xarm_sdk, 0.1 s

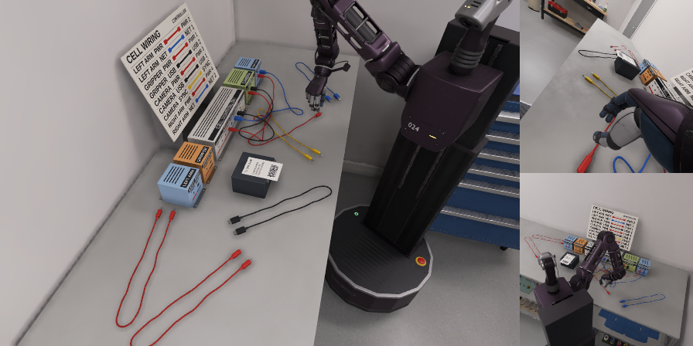R 125 -388 77, -3 16 -99, 98 19 0, 23, tips 13 21 104, 20 57 106, 5 57 105, -8 34 56, -19 34 49. Base. Camera 993 237 831, -45 -51 -73, -74 67 0
arm.set_servo_cartesian([125.3, -387.6, 76.9, 179.9, -9.3, 101.2])
arm.set_gripper_position(247)
arm.move_thumb(12.9, 21.4, 104.3)
arm.move_index(19.7, 57.3, 105.6)
arm.move_middle(4.9, 57.4, 105.1)
arm.move_ring(-8.4, 33.9, 55.6)
arm.move_little(-18.5, 33.5, 49.5)
base.move(0.0, 0.0, 0.0)

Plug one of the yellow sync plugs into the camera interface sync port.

arm.set_servo_cartesian([125.0, -387.2, 69.7, 180.1, -10.2, 98.3])
arm.move_thumb(13.0, 21.6, 104.0)
arm.move_index(19.9, 57.6, 105.3)
arm.move_middle(4.9, 57.3, 104.8)
arm.move_ring(-8.4, 34.0, 55.8)
arm.move_little(-17.8, 33.5, 48.7)
